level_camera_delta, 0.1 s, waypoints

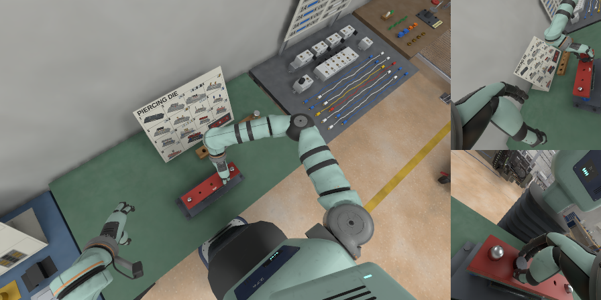R 59 857 215, 0 100 0, 32 0 -95, 22, tips 12 21 104, 21 55 105, 5 57 106. L -209 615 14, 0 100 0, 12 0 -99, 66, tips 12 0 104, 20 -79 105, 5 -79 105. Base. Camera 1844, 8 93 36, 100 -8 0

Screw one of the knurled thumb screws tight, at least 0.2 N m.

R500500500500473500503t500499500i500502500m500502500 L499500500500500500499t500500500i500500500m500499500 B500500500
